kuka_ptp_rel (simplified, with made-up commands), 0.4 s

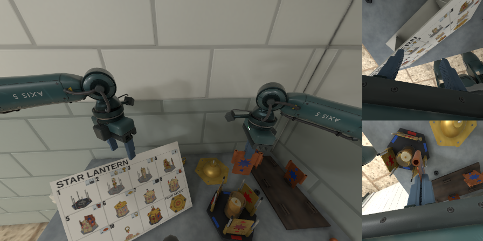R joints 92 60 -82 115 -84 99 -22, 407 -255 295, 0 0 -100, 98 -22 0, 1. L joints 113 42 -100 110 -73 90 -145, 414 158 333, 0 1 -100, -52 -85 -1, 68. Torso joints 491. Base. Camera 119 -6 621, 85 -6 -53, -7 -100 0

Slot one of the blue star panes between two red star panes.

R: PTP_REL {A1 -1.72, A2 -1.26, A3 -0.77, A4 -0.65, A5 -1.87, A6 -1.77, A7 -1.56}
R: GRIP(0.1)
L: PTP_REL {A1 -0.05, A2 0.08, A3 -0.02, A4 -0.04, A5 -0.03, A6 -0.01, A7 -0.12}
